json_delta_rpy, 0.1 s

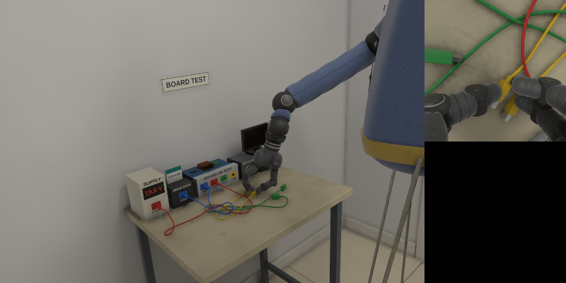R 642 -331 28, 28 19 -94, 70 63 33, 13, tips 0 -3 170, 15 27 160, -15 36 179. Base. Camera 53 648 585, 60 -74 -29, -79 -60 -10

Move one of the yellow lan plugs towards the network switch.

{"arm": {"position": {"x": 0.1, "y": -0.3, "z": -2.8}}}
